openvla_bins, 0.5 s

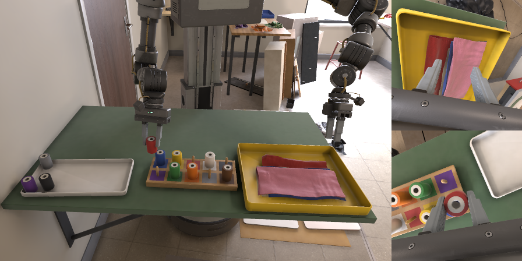R -151 40 895, -9 97 21, -98 -12 14, 35. L 486 22 927, -9 99 13, -3 13 -99, 50. Base. Camera 664, 1 -83 -55

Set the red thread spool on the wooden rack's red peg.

199 126 133 127 106 113 75 128 128 128 128 128 128 116 128 128 128
